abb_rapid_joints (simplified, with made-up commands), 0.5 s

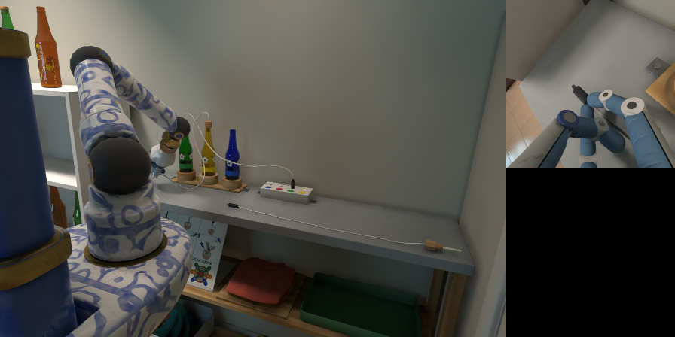R joints -59 54 -53 105 103 63 33, 545 322 51, 21 63 -75, 23 -78 -59, 14, tips 0 28 102, 8 -1 143, -8 0 143. Torso joints 462. Base. Camera -408 -462 424, 89 36 -28, 38 -92 2
MoveAbsJ [-59.0,53.8,-52.7,104.6,103.0,63.3,33.1], v10, fine, tool0;
g_MoveTo 13.8;
Set_thumb [0.0,28.2,102.3];
Set_index [8.2,-0.9,142.9];
Set_middle [-8.3,-0.2,143.0];
Set_torso [462.3];
Set_base [0.0,0.0,0.0];

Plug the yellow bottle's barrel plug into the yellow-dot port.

MoveAbsJ [-58.0,49.9,-62.8,116.4,101.9,64.7,-0.8], v300, fine, tool0;
g_MoveTo 10.8;
Set_thumb [0.0,28.2,101.5];
Set_index [-5.8,-1.1,135.9];
Set_middle [5.8,-2.2,134.6];
Set_base [0.0,0.1,0.0];
